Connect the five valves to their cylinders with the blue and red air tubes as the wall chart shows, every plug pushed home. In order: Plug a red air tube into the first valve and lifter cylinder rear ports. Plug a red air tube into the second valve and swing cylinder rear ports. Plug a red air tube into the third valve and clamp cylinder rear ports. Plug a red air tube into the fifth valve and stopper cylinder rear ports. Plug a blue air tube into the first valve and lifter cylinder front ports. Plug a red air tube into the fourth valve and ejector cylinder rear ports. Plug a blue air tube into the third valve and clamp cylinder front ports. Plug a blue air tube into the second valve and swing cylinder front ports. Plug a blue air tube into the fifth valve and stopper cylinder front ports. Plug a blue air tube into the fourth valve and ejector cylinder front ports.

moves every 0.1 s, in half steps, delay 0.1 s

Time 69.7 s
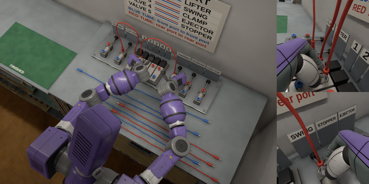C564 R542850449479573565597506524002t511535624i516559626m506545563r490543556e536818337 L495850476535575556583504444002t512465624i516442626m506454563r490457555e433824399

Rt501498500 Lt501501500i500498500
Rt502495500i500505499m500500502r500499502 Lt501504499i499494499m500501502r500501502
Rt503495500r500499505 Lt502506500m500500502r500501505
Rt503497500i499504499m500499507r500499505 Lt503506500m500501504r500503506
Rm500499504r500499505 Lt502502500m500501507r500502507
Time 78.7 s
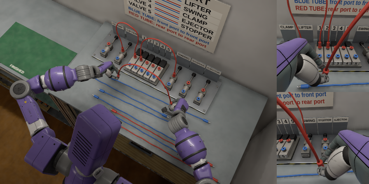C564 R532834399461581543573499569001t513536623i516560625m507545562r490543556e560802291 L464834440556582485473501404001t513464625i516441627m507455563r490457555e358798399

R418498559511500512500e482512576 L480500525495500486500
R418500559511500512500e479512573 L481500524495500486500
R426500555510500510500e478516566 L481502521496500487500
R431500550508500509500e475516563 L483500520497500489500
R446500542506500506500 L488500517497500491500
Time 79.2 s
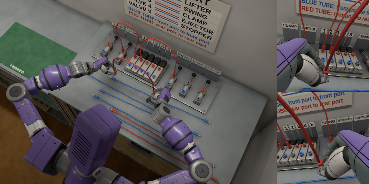C564 R511833415453573549572500569001t513536623i516560625m507545562r490543556e555806310 L459834446566573482473500404001t513464625i516441627m507455563r490457555e354800396

R465498533 L494498514
R484498518 L498498510
hold
R500500500
R500500500
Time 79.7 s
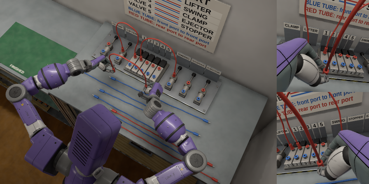C564 R503833422451571551572500569001t513536623i516560625m507545562r490543556e551808318 L458833449569570481473500404001t513464625i516441627m507455563r490457555e354801395

hold
hold
hold
hold
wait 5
R498500507 L496502507499496501500
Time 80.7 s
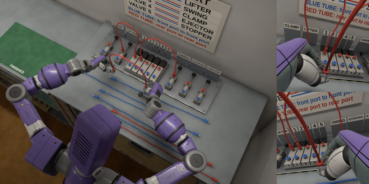C564 R503833422451571551572500569001t513536623i516560625m507545562r490543556e551808318 L458833449568570481473500404001t513464625i516441627m507455563r490457555e354801395

R497502517500502500500 L491502517499492501500
R494504528500504500500 L485502531500488500500
R494506537500506500500 L482504539500484500500
R492504541499506499500 L479504545499480501500
R492504544499508499500 L478504546499478501500
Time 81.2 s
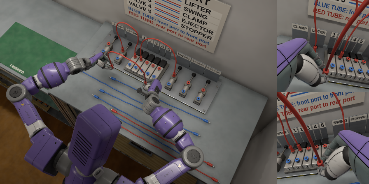C564 R502834428453571552574500567001t513536623i516560625m507545562r490543556e549808323 L455834456570571487482499402001t513464625i516441627m507455563r490457555e354801396

R491504545500508500500e471492542 L478504549500478503500
R492506544499508501500e471492539 L478506549500478503500
R492504544499508499500t501511497i502490497 L478504549499478501500
R494504542499508499500 L478504546499478501500e508490506
R492504544500508500500t501510497i501491497 L478504546499478501500e514494509
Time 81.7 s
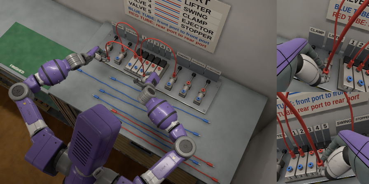C564 R500835440457572554579501562001t513536623i516560625m507545562r490543556e542807333 L449835469570572499501498400001t513464625i516441627m507455563r490457555e356801397

R492506544500506500500t501509497 L478504546500478503500t504484495e514498509
R491506545500506500500t501510497i501489497 L478506546500478503500t504485495e514500509
R492508544499508499500t501509497i501491497 L479506548499478501500
R495504544499508499500t502510497i502489497 L479504548499478501500
R498504544500508500500t502513496i502487496 L479502548500478500500
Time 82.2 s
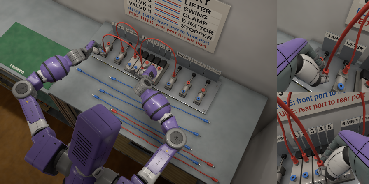C564 R498837452460573556582501557001t512536624i516560625m507545562r490543556e532808342 L443837482568573512521497402001t513464625i516441627m507455563r490457555e360800400

R502508542500508500500t502509497i502491497 L484506549501478501500
R505510543500508500500t503512496i502489496 L489508549500478503500
R511508543500508500500t503514495i502486495 L501510550499478501500t503483494i502517494
R516510540499508499500t503517494i502484494 L509512550499478501500t503481493i502520492
R519512537499506499500t503519493i502482493 L518514547500480503500t504479492i503522491
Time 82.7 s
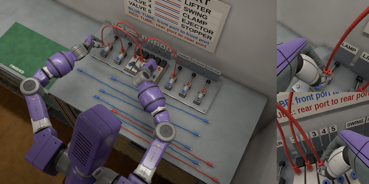C564 R500839463464573558586502551001t512536623i516559625m507545562r490543556e522808350 L441839495563574524539496408001t513464625i516441627m507455563r490457555e368801404

R519512537500506500500t503521492i503480492 L525512543500482503500t505476491i505524490
R516514531t504522491i504479491 L523514536t505474489i505526489
R514514523 L518516530t505473488i505527488
R510514513t504518493i503482493 L510516519t504476490i504524490e528500506
R504512507t503511496i501489496 L506514509t504484495i503517494
